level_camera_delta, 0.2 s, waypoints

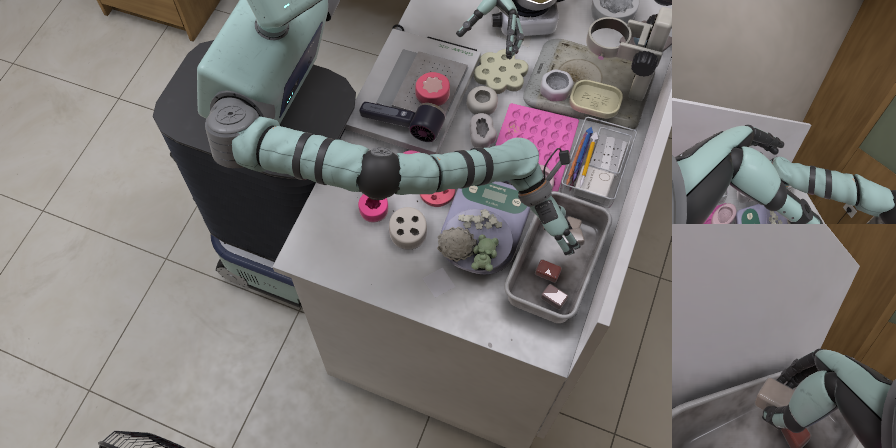R 325 1445 712, 50 87 -4, 10 -11 -99, 27, tips 13 20 104, 18 59 105, 4 60 105. L 160 1151 978, -49 37 -79, -85 -2 52, 81, tips 13 10 103, 18 -89 104, 3 -89 105. Camera 1547, -9 88 47, 99 10 0

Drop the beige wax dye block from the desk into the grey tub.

R507554501501501500485t502516496i499489497m500495499 L500500500500500500500
